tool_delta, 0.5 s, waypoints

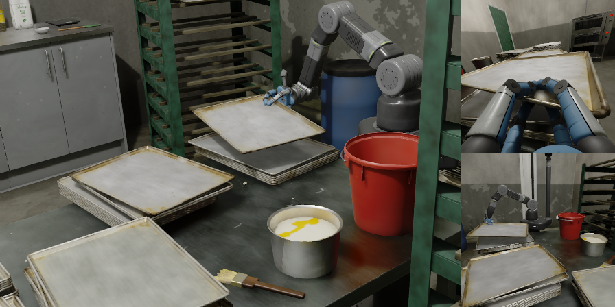R 97 648 2060, -63 -3 -78, -49 79 36, 0, tips 0 -7 145, 8 -2 146, 1 8 145, -8 3 145. Camera 777, -2 37 93, 100 6 0

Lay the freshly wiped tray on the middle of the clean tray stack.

R468529463501492498500t500527478i458503457m499459461r539497463
